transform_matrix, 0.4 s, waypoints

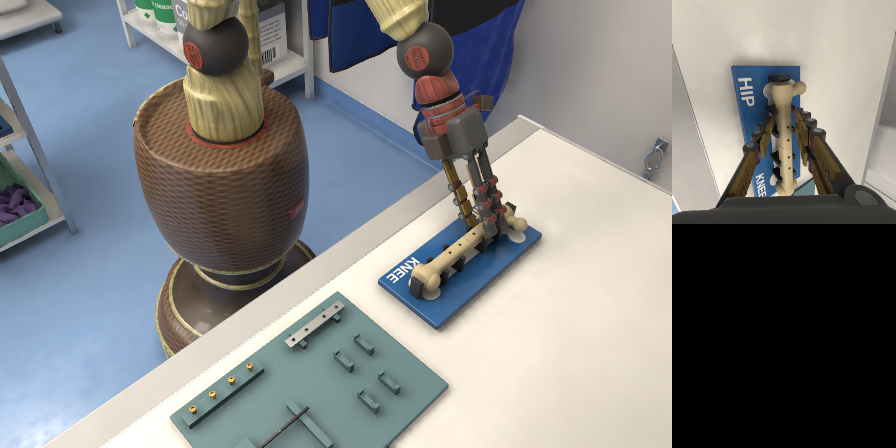R 639 -129 57, 52 -17 -84, 79 -26 55, 35. Base. Camera 757 -825 730, -34 61 -72, 88 48 0
matrix: 0.312 0.794 0.522 0.639 0.950 -0.261 -0.172 -0.129 -0.001 0.549 -0.836 0.057; gripper: 0.035
base: 0.000 0.000 0.000

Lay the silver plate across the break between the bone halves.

matrix: 0.313 0.794 0.521 0.637 0.950 -0.261 -0.172 -0.128 -0.001 0.549 -0.836 0.061
